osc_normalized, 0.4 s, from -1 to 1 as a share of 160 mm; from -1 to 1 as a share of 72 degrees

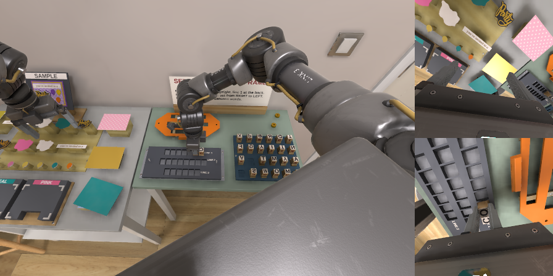R 496 -184 40, 0 -1 -100, 87 -50 0, 20. L 700 236 205, 1 0 -100, -10 -100 0, 110. Base. Head -28 55. Camera 113 -34 717, 50 -27 -82, -47 -88 0

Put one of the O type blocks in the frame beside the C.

[0.001, 0.000, -0.022, 0.002, 0.003, 0.001, 1.00, 0.000, 0.000, 0.000, 0.000, 0.000, 0.000, -1.00, 0.000, 0.000, 0.000, 0.000, 0.000]
